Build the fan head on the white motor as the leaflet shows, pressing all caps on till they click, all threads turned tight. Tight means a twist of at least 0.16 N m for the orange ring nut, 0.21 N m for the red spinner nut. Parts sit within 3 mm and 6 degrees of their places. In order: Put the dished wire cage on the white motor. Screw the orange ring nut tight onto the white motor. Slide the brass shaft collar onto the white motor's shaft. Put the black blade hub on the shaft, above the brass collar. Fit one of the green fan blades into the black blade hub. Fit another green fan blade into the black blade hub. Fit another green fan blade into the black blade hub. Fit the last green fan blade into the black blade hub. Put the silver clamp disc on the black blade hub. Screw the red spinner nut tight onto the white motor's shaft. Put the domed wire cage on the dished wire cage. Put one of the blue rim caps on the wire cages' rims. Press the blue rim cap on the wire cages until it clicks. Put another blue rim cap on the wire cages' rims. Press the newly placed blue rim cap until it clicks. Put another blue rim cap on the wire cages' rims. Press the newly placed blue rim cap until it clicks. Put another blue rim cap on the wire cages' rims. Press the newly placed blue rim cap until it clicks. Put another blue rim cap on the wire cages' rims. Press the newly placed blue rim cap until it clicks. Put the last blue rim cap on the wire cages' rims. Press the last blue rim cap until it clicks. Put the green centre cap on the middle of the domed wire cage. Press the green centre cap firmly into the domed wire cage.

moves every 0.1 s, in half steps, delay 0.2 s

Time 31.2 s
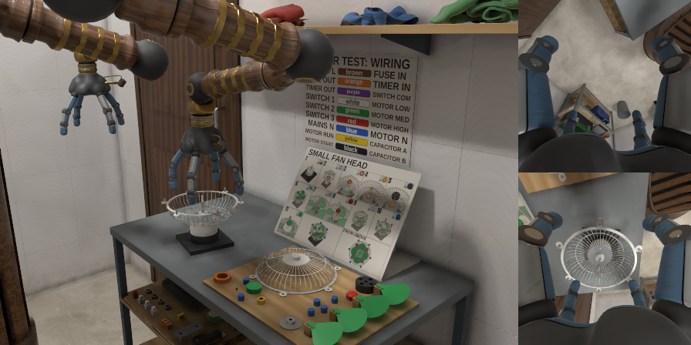C516 R461608578500600501402499519177t500398679i595500679m500594679r405500679e524512498 L357578661500600500577500436195t500610679i610500679m500390679r390500679e424518583

R514500447500440500500t500509500i489500500m500489500r511500500
R515502445499440502500t500509500i489500500m500489500r512500500
R516508443498440499500t500509500i489500500m500489500r512500500e521472473
R513516444498440499500t500509500i489500500m500489500r512500500
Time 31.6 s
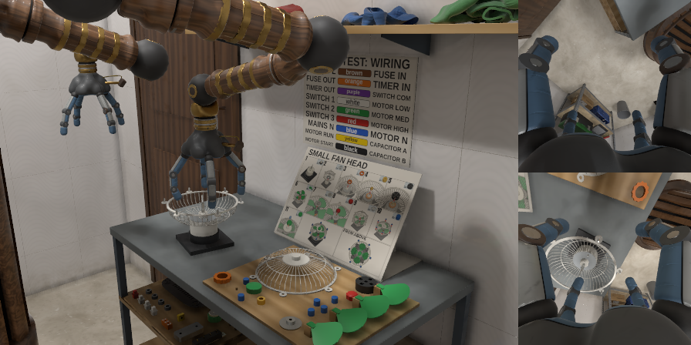C516 R464608567500600501404500473152t500410679i582500679m500581679r418500679e530507491 L357578661500600500577500436195t500610679i610500679m500390679r390500679e424518583

R512530446500440500500t500509500i489500500m500488500r512500500
R512546446500442500500t500510500i488500500m500488500r512500500
R515560445500442500500t500510500i488500500m500488500r512500500
R515568445500440500500t500510500i488500500m500488500r512500500e506502484
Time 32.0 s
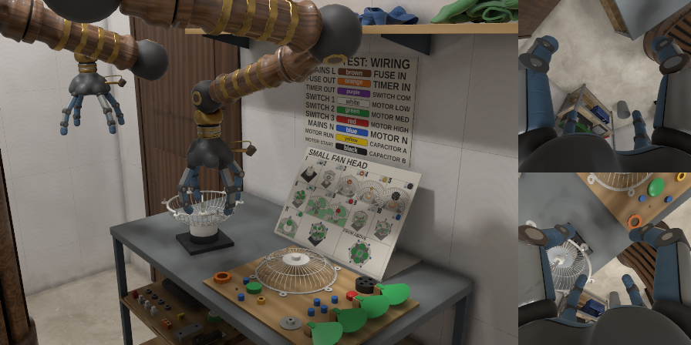C516 R468612555500600501426500433128t500421679i569500679m500568679r432500679e534502485 L357578661500600500577500436195t500610679i610500679m500390679r390500679e424519583

R515574445500440500500t500512500i487500500m500487500r512500500
R514574447498442499500t500512500i487500500m500487500r513500500
R511570447500444500500t500512500i487500500m500487500r513500500
R511564452500448500500t500513500i493500500m500494500r506500500
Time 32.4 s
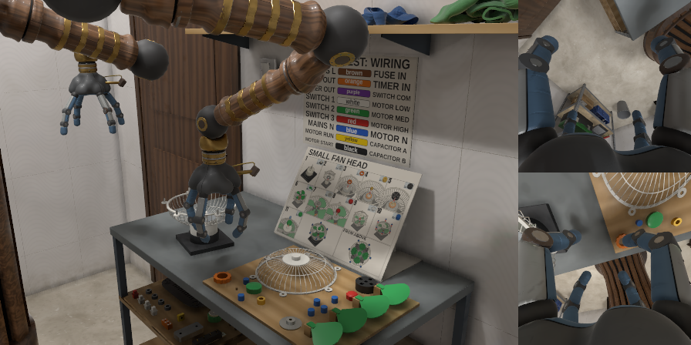C516 R471627543500600500464500407100t500434679i555500679m500554679r446500679e536503481 L357577661500600500577500436195t500610679i610500679m500390679r390500679e424518583

R509552461500458500500t500513500i494500500m500494500r506500500e499524487
R506538470500468500500t500513500i496500500e501534474
R503524481501480498500t500502499i494500499m500494499r505500499e500528478
R502512489501492498500t500507497i486500495m500487495r513500495e500510493
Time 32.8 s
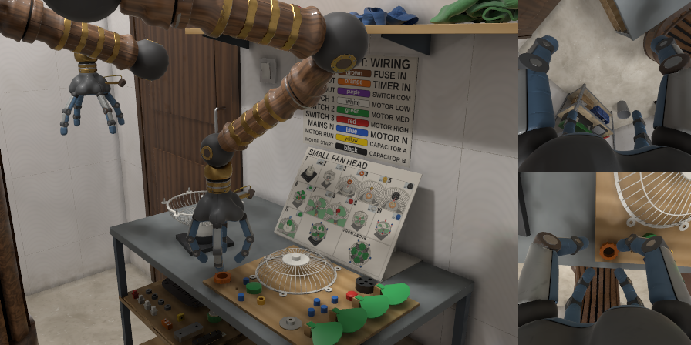C516 R474641533500600500502500400073t500450679i543500679m500543679r457500679e536507479 L357578661500600500577500436195t500610679i610500679m500390679r390500679e424518583

R499504494500498500500t500502499i498500499m500499499r501500499e499502502
Rt500509498i492500497m500493497r508500497
Rt500512497i487500495m500487495r513500495
Rt500515494i481500491m500480491r519500491
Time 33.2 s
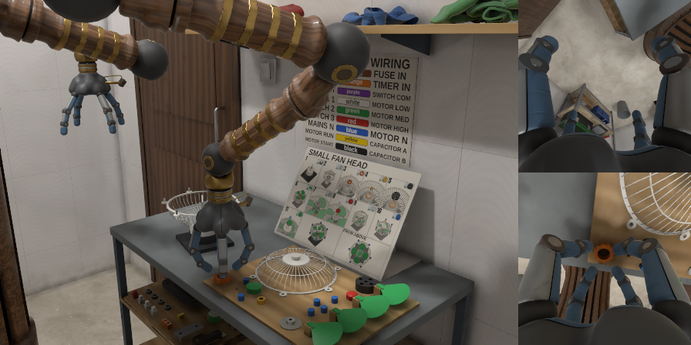C516 R475645531500600500512500401055t500459677i533500677m500533677r466500676e536510476 L357577661500600500577500436195t500610679i610500679m500390679r390500679e424518583

Rt500496502i508500503m500507503r493500503
R498498499i516500506m500516506r484500506
R497498501
hold
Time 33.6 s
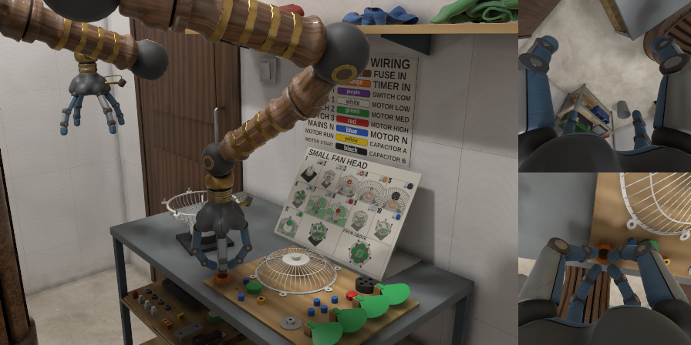C516 R475645531500600500512500401031t500471674i522500672m500521672r478500671e536510476 L357578661500600500577500436195t500610679i610500679m500390679r390500679e424518583

Rr497500501
hold
hold
R498502499
R498506499
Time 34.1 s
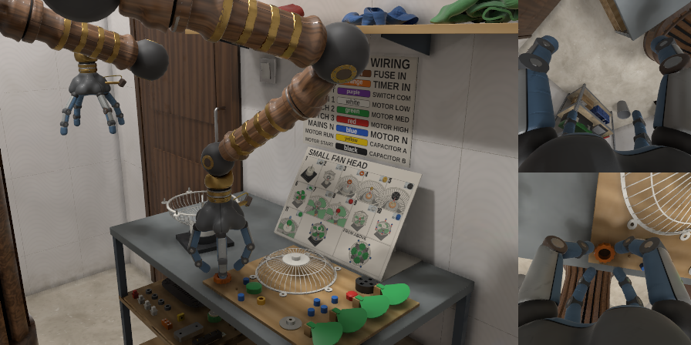C516 R475645531500600500512500401060t500460678i539500678m500539678r460500679e536510476 L357578661500600500577500436195t500610679i610500679m500390679r390500679e424518583

R498512499
R498518499
R498520499
R498520499
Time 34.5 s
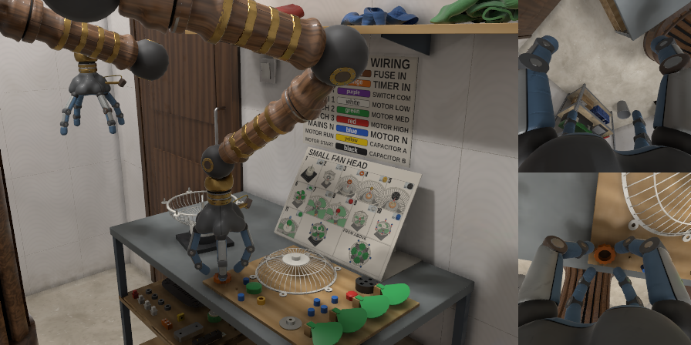C516 R474647531500600500512500401060t500460678i539500678m500539678r460500679e535511476 L357578661500600500577500436195t500610679i610500679m500390679r390500679e424518583

R499514497
R499508497
hold
R498500499
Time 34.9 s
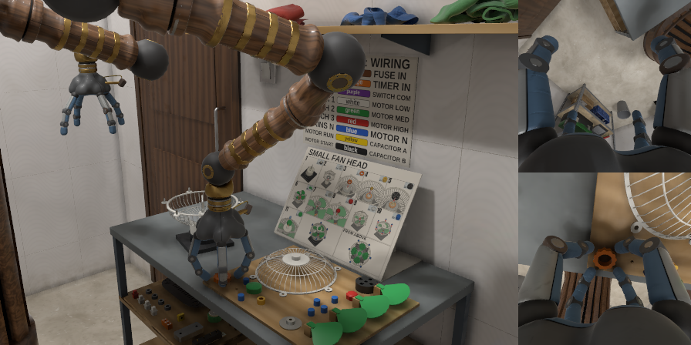C516 R474651531500600500512500401060t500460678i539500678m500539678r460500679e534514477 L357578661500600500577500436195t500610679i610500679m500390679r390500679e424518583

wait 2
Rt500502500i498500500m500498500r502500500
Rt500504500i496500500m500496500r504500500
Rr504500500
Rt500504500i496500500m500496500r504500500
Rt500504500i496500500m500496500r504500500
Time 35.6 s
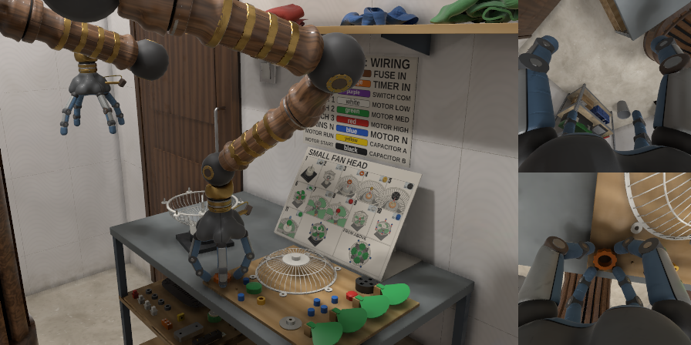C516 R474651531500600500512500401055t500463678i537500678m500537679r463500679e534515477 L357578661500600500577500436195t500610679i610500679m500390679r390500679e424518583

Rt500504500i496500500m500496500r504500500
Rt500504500i496500500m500496500r505500500
Rt500504500i496500500m500496500r505500500
Rt500499500i496500500m500501500r505500500
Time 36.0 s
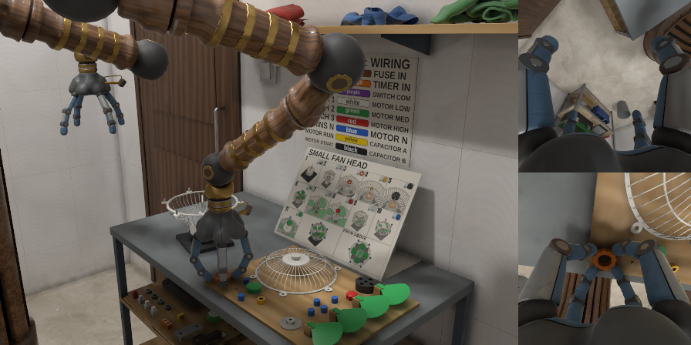C516 R474651531500600500512500401046t500467679i532500679m500533679r467500679e534515477 L357578661500600500577500436195t500610679i610500679m500390679r390500679e424518583

Rt500501499i498500499m500497499r502500499
Rt500506497i491500496m500490496r509500496
Rt500511495i485500492m500483492r515500492
Rt500512495i483500492m500482492r517500492
Rr517500492
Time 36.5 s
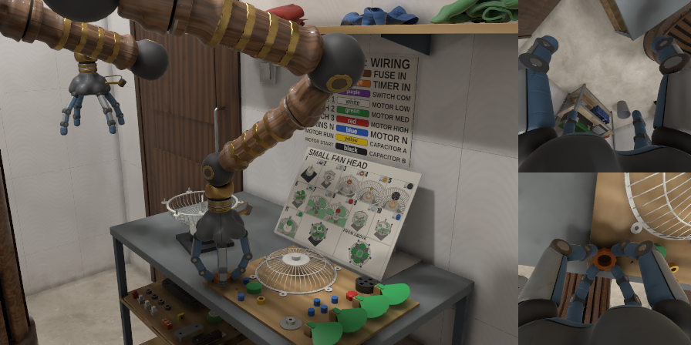C516 R474651531500600500512500401043t500469678i530500678m500531679r470500679e534515477 L357578661500600500577500436195t500610679i610500679m500390679r390500679e424518583

Rr516501492
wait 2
R499496497
R499490497
R498476499
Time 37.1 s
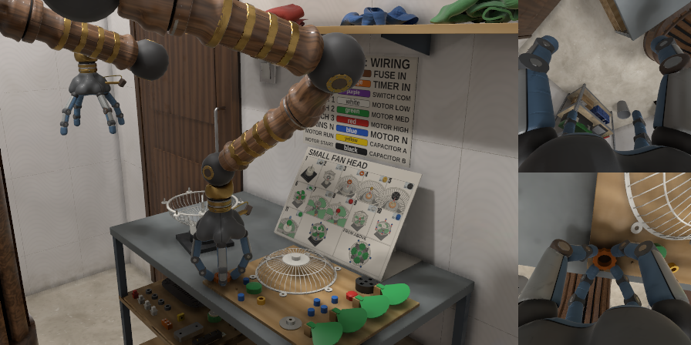C516 R474651531500600500512500401041t500469678i530500678m500530678r471500678e534515477 L357578661500600500577500436195t500610679i610500679m500390679r390500679e424518583

R498460503
R495442511500498500500
R492428523500496500500
R486416546500492500500
